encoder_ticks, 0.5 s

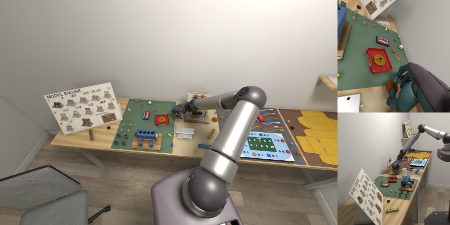R joints 49 73 41 88 -9 12 -66, 600 -88 63, 2 1 -100, 81 58 2, 6, tips 18 32 106, 19 61 108, 7 44 64, -10 41 57, -22 41 52. Torso joints 859. Base. Camera 17 133 879, 61 -16 -78, -25 -97 0
2604,2874,2511,3054,1950,2180,1295,6,18,32,106,19,61,108,7,44,64,-10,41,57,-22,41,52,859,0,0,2048

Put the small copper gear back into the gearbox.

2691,2807,2518,3012,2003,2282,1282,0,19,38,103,19,54,105,7,45,63,-10,42,56,-22,42,51,859,0,0,2048
